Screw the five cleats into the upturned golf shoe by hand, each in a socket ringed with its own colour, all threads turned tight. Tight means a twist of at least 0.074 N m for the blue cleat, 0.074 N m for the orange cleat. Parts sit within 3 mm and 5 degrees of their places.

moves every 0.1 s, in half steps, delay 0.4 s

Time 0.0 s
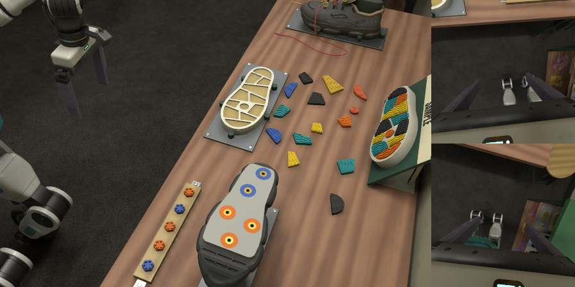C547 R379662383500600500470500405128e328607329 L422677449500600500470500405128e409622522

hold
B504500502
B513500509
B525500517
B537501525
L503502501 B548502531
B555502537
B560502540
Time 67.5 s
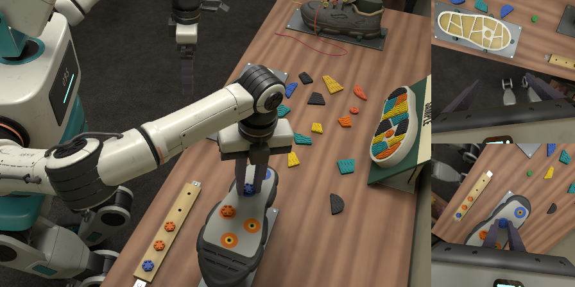C547 R516675380500600500599500511024e451618344 L482677473500600500501500400128e448622539

hold
hold
R500500500498504501514
hold
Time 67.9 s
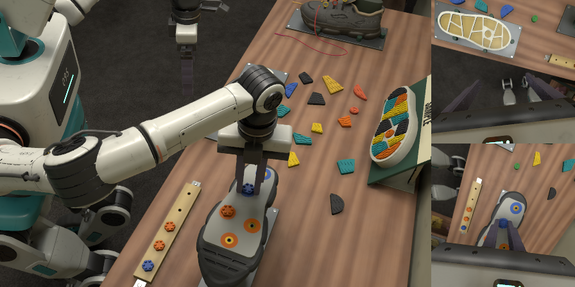C547 R516675380500600500599500486024e451617344 L482677473500600500501500400128e448622539

hold
hold
hold
hold
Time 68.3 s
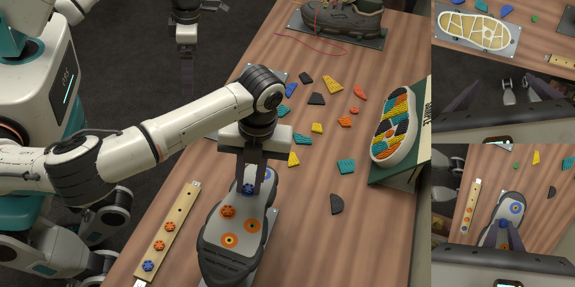C547 R516675380500600500599500483023e451617344 L482677473500600500501500400128e448622539

R500498500
R499488498
R496476500500496500500
R480464503502476499500
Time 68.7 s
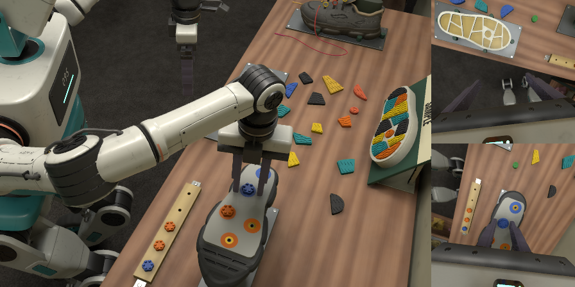C547 R516675380500600500598500482037e451617345 L482677473500600500501500400128e448622539

R462460502500452500500e475480482
R438472503500424500500e466484464
R419488505501402502500
R411496503501394502500
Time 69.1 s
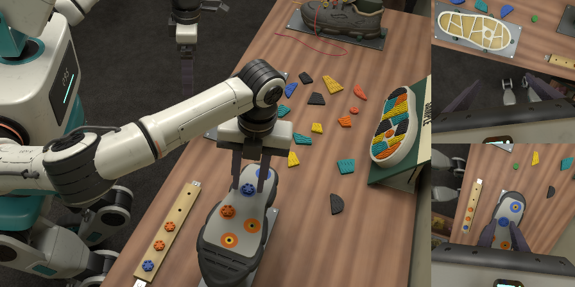C547 R515672380500600500599500486037e450616345 L482677473500600500501500400128e448622539

R409502504500392500500
R412516505500390500500
R417532506499390503500
R430554505499392503500e481532462
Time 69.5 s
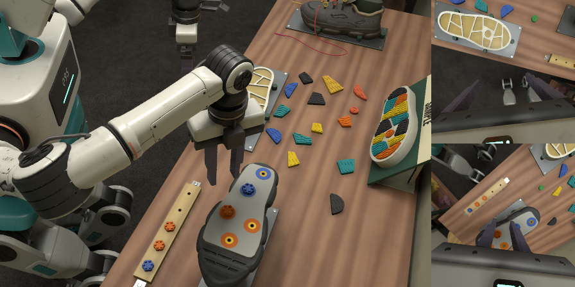C547 R503667381500600500593500537037e444613337 L482677473500600500501500400128e448622539

R444570504501392502500
R459580502502392503500
R475586501499392503500
R487590501501390502500e505544485
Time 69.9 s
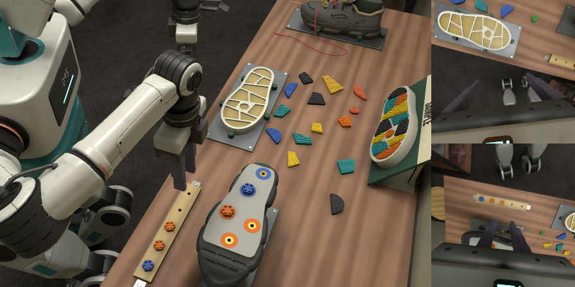C547 R482671382501600499525500597037e437619326 L482677473500600500501500400128e448622539

R491588501501394502500e504540488
R497578499500414500500e506536491
R500566500500438500500
R500550500500468500500
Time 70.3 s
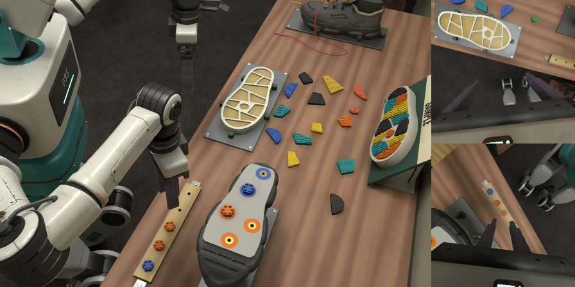C547 R474690383500600500445500583037e435628319 L482677473500600500501500400128e448622539

R500532500
R500514500
R500504500
hold
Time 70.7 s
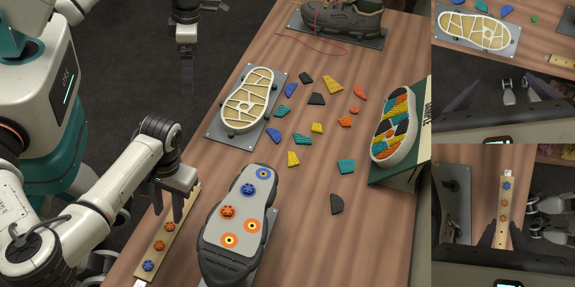C547 R473705383500600500409500542037e437636317 L482677473500600500501500400128e448622539

hold
R501510502502500499500
R501522502
R500528500
R502528499
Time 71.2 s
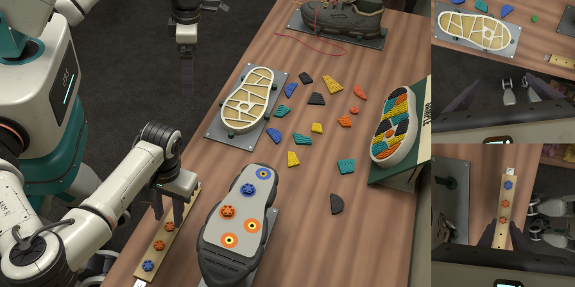C547 R473709383500600500408500539037e437638317 L482677473500600500501500400128e448622539

R502522499
R500516500
hold
hold
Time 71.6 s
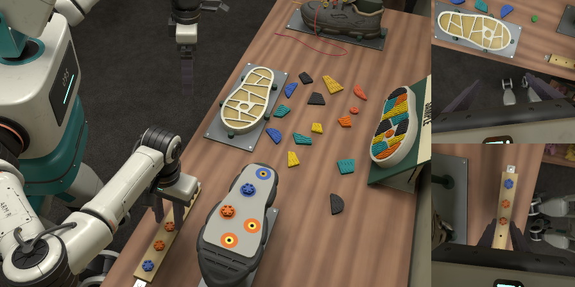C547 R473713383500600500408500538037e437640317 L482677473500600500501500400128e448622539

R500500500500500500478
hold
hold
hold
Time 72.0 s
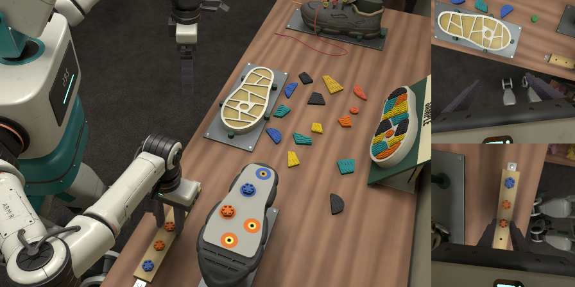C547 R474717383500600500408500539037e438641317 L482677473500600500501500400128e448622539

hold
hold
hold
hold
R500478500
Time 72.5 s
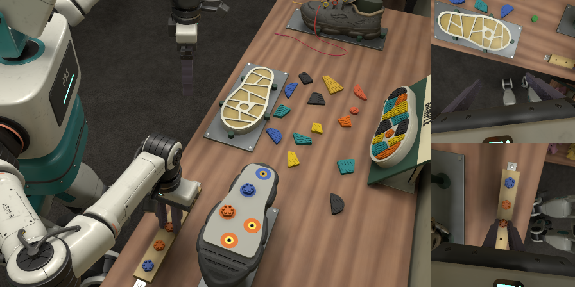C547 R474717383500600500408500539024e438641317 L482677473500600500501500400128e448622539

R500454500500496500500
R500422500500480500500e493466504
R500396500500460500500
R503382498498438501500
R510378494498420501500
R528382485498412501500
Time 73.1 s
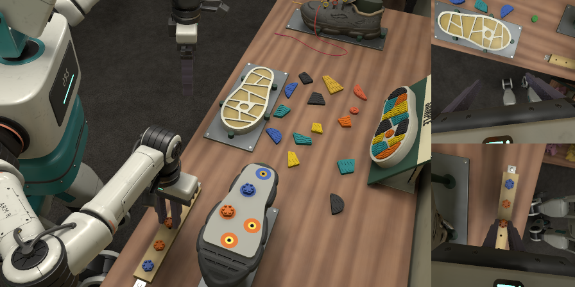C547 R474710383500600500407500536024e437640317 L482677473500600500501500400128e448622539

R548392475498410501500e512468523
R573416462500410500500
R592442451499410498500
R604472443499410498500
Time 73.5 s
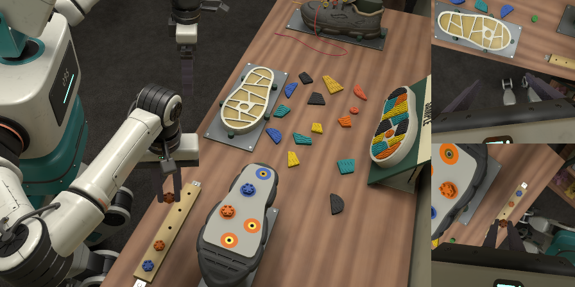C547 R476683382500600501401500485024e436632318 L482677473500600500501500400128e448622539

R607492441497412499500
R605506442498414497500
R601512447498416497500e537502545
R574524459498428497500e523494533
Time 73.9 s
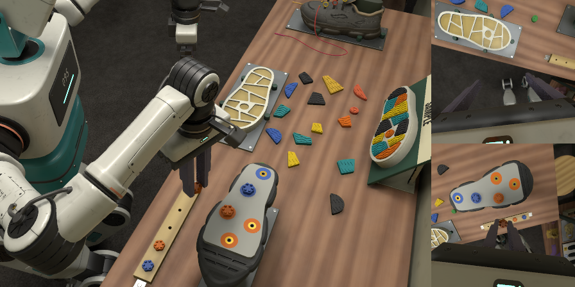C547 R492666373499600501433501426024e440627324 L482677473500600500501500400128e448622539

R542534477498446497500e510500513
R520526487498470497500e503502501
hold
R502504499499498498500
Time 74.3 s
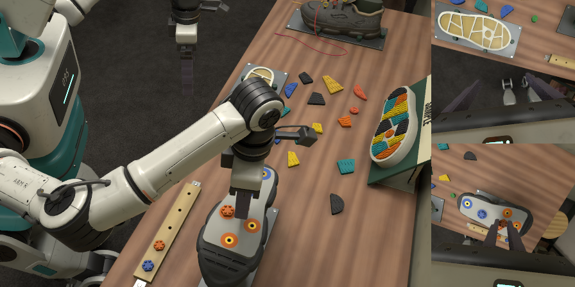C547 R512666362499600502485502401024e449628333 L482677473500600500501500400128e448622539

hold
hold
hold
R500504500
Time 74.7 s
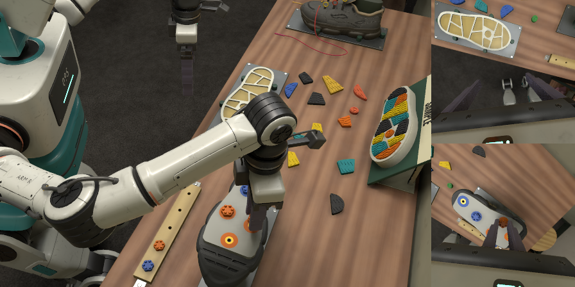C547 R517671359500600501511501401024e450628335 L482677473500600500501500400128e448622539

R497508499498500501500
R497510499
R500510500
R500510500
R500510500
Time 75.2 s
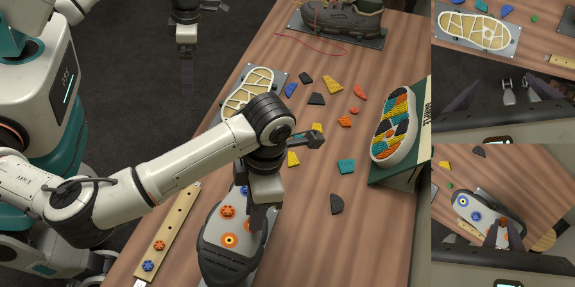C547 R517672359500600500511500401024e450628334 L482677473500600500501500400128e448622539

R500512500
R500500500
hold
hold
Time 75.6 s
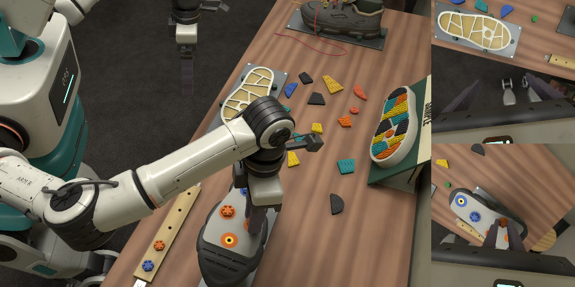C547 R517674359500600500511500401024e450629334 L482677473500600500501500400128e448622539

hold
hold
R501496502
R503496501500502500500
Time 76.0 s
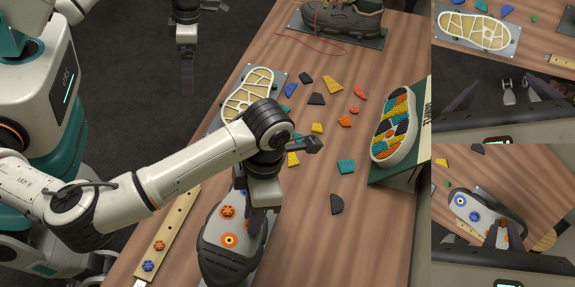C547 R517674359500600500511500401024e450630333 L482677473500600500501500400128e448622539

R503498501500518500500
R501500502500538500500
R500502500500570500500
R500502500499596498500
R500500500499608498500
R501500502500612500500
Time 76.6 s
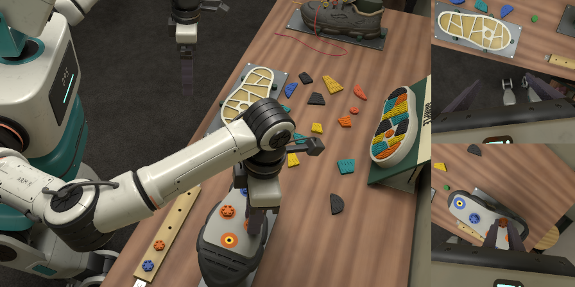C547 R517674359499600500501500400024e450629334 L482677473500600500501500400128e448622539

R500500500500612500500
R500500500500610500500e498492501
R500500500500610500500
R500500500498612501500
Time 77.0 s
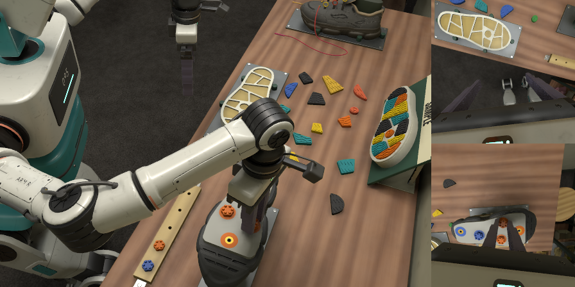C547 R517674359500600500434500425024e450629333 L482677473500600500501500400128e448622539

R500500500500612500500
R500500500500612500500e497488502
R500500500500612500500
R500500500498612501500
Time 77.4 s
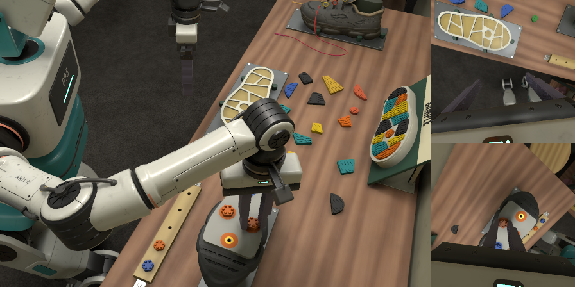C547 R517675359500600500400500499024e450628334 L482677473500600500501500400128e448622539

R500500500500610500500
R500500500500610500500
R500500500500612500500
R500500500500612500500e498488504
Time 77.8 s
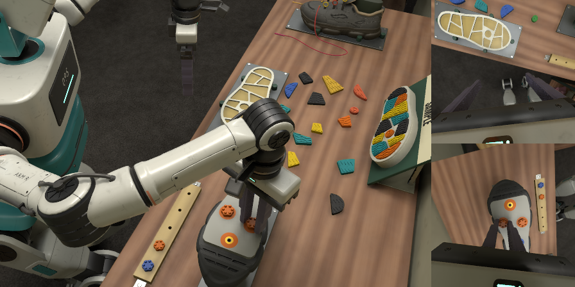C547 R517675359500600500434500575024e449626334 L482677473500600500501500400128e448622539

R500500500500612500500
R500500500500612500500
R500498500500612500500
R500498500500610500500
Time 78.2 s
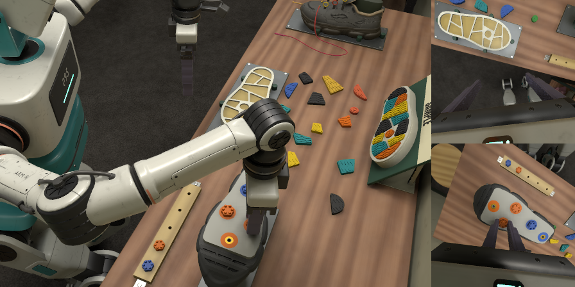C547 R517675359500600500513500599024e449625334 L482677473500600500501500400128e448622539

R501498502498610501500
R501498502498612501500
R501498502499612498500e495484503
R501498502499612498500
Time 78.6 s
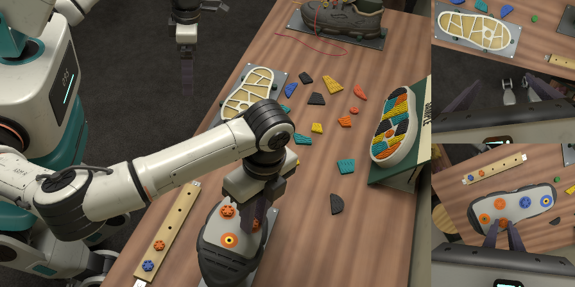C547 R517675359500600500583500555024e448623335 L482677473500600500501500400128e448622539

R501498502500610500500
R501498502500602500511
R501498502500566500500
R501498502500528500500
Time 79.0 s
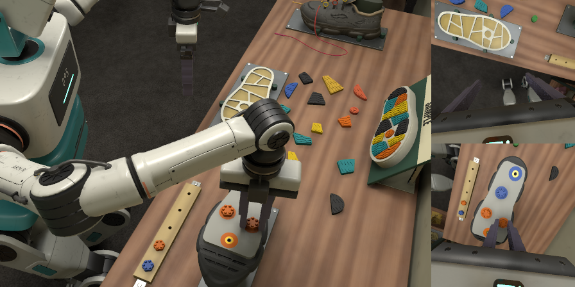C547 R517675359500600500596500474024e447621335 L482677473500600500501500400128e448622539

R501498502500506500500
R500498500500490500500
R499500498500452500500
R499502498500412500500
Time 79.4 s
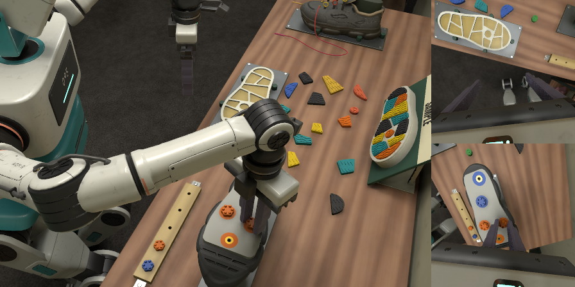C547 R517675359499600500564500423025e447620336 L482677473500600500501500400128e448622539

R500502500500392500500
R500500500500386500500e502504499
R500500500500384500500
R500498500500382500500
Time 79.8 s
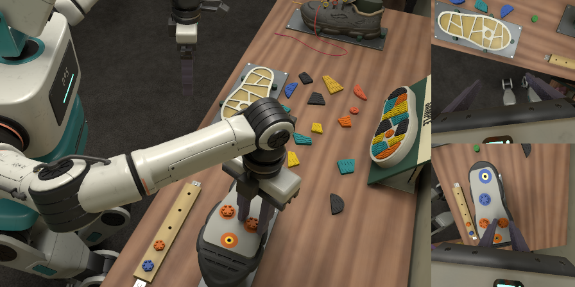C547 R517674359500600500580500440035e447620336 L482677473500600500501500400128e448622539

R500500500500382500500
R500502500500384500500
R500502500500384500500
R500500500500384500500
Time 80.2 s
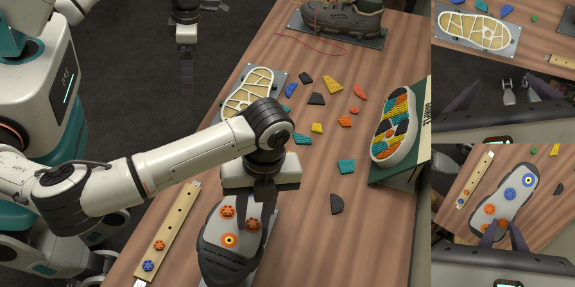C547 R517674359500600500597500523035e448622335 L482677473500600500501500400128e448622539

R500500500501384502500e501502502
R500500500501384502500
R500498500500382500500
R500500500500382500500
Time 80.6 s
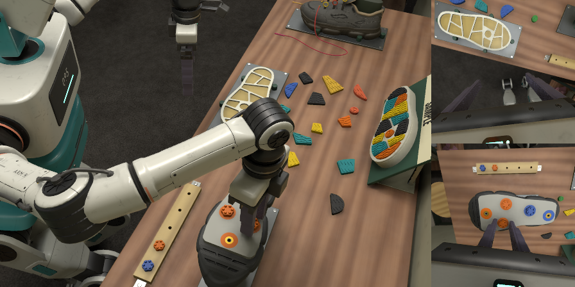C547 R517674359500600500553500585035e448624334 L482677473500600500501500400128e448622539

R500500500500384500500
R500500500500384500500
R500500500500384500500
R502500499501384502500
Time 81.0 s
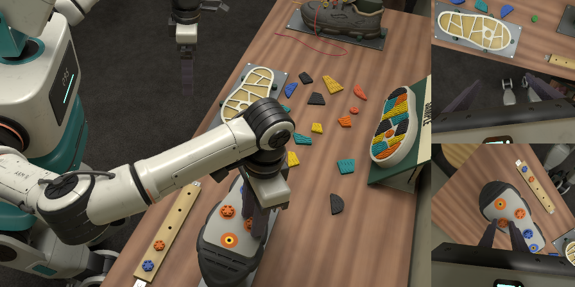C547 R517674359499600500457500590035e449625334 L482677473500600500501500400128e448622539

R500500500501384502500e501502502
R500500500500384500500
R500500500500382500500
R500502500500382500500
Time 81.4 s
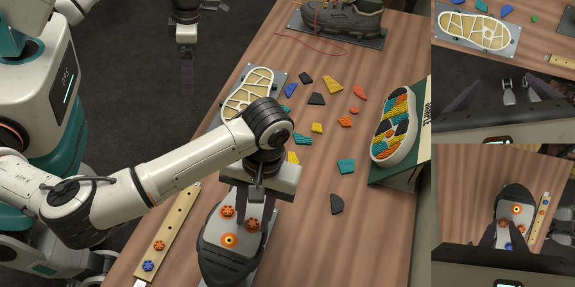C547 R517674359500600499403500523035e449627334 L482677473500600500501500400128e448622539

R500500500500384500500
R500500500501384502500
R500500500501384502500e501500502
R500500500500388500481
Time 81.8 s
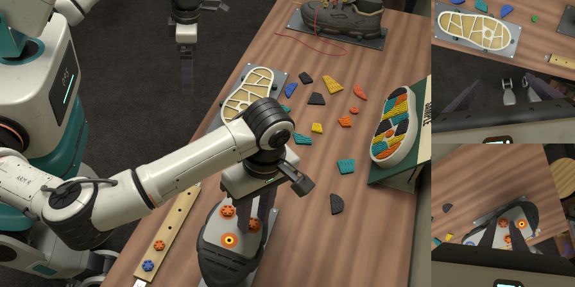C547 R517674359500600500421500439035e450628334 L482677473500600500501500400128e448622539

R500500500499428498500
R500500500500474500500
hold
hold
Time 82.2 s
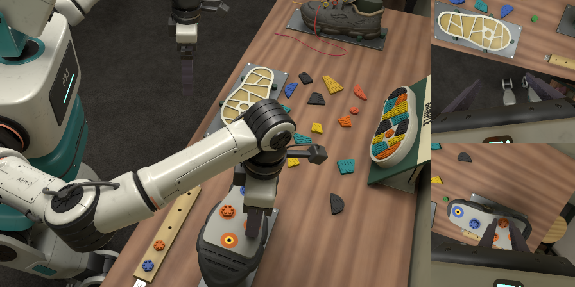C547 R517675359499600500487500401035e450630334 L482677473500600500501500400128e448622539

hold
hold
hold
R500500500500550500500
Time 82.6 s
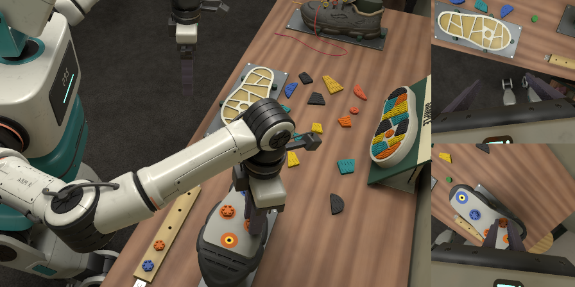C547 R517674359500600500519500402024e450630334 L482677473500600500501500400128e448622539

R500502500500600500500
R500502500500614500500
R500502500500616500500
R500502500500618500500e496490500
R500502500500616500500
R500502500500616500500
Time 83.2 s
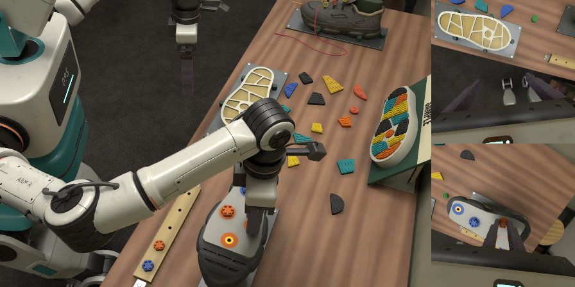C547 R517674359500600500482500402024e450630334 L482677473500600500501500400128e448622539

R500502500500616500500
R500502500500616500500
R500502500500618500500
R501502502498618501500
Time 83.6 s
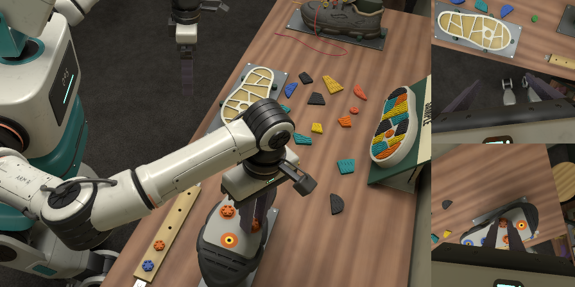C547 R517674359500600500412500452024e450628334 L482677473500600500501500400128e448622539

R501502502498616501500e498488504
R501502502500616500500
R500502500499616498500
R500502500500616500500
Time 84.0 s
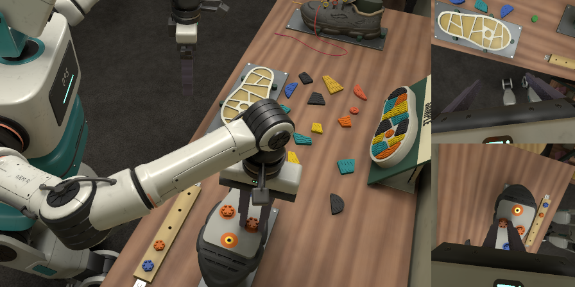C547 R517674359500600500404500528024e449628334 L482677473500600500501500400128e448622539

R500502500500618500500
R500502500500618500500
R500502500500616500500e498488504
R500502500498616501500
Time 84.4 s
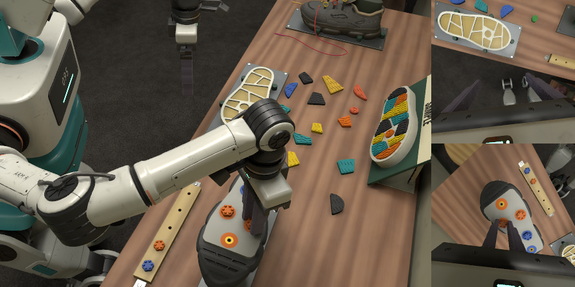C547 R517675359500600500472500596024e449625334 L482677473500600500501500400128e448622539

R500502500498616501500
R500502500500616500500
R500502500500618500500
R500502500498618501500e497486507
